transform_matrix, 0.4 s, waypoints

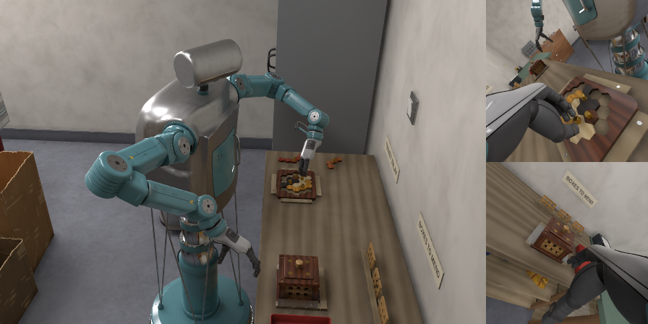R 326 -372 104, 0 0 -100, 100 0 0, 96, tips 15 -12 123, 21 106 124, 4 106 125. L 361 278 48, -4 -4 -100, -6 100 -4, 14, tips 15 -30 124, 24 -58 125, 7 -59 125. Base. Camera 719 -1371 1136, -30 79 -53, 93 36 0
right matrix: -0.001 1.000 0.000 0.326 1.000 0.001 0.000 -0.372 0.000 0.000 -1.000 0.104; gripper: 0.096; thumb: 0.015 -0.012 0.123; index: 0.021 0.106 0.124; middle: 0.004 0.106 0.125
left matrix: -0.997 -0.063 -0.037 0.361 -0.061 0.997 -0.041 0.278 0.040 -0.039 -0.998 0.048; gripper: 0.014; thumb: 0.015 -0.030 0.124; index: 0.024 -0.058 0.125; middle: 0.007 -0.059 0.125
base: 0.000 0.000 0.000

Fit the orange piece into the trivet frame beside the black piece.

left matrix: -0.990 -0.140 0.004 0.421 -0.140 0.990 0.001 0.412 -0.004 0.000 -1.000 0.060; gripper: 0.031; thumb: 0.015 -0.024 0.125; index: 0.024 -0.069 0.125; middle: 0.006 -0.069 0.125
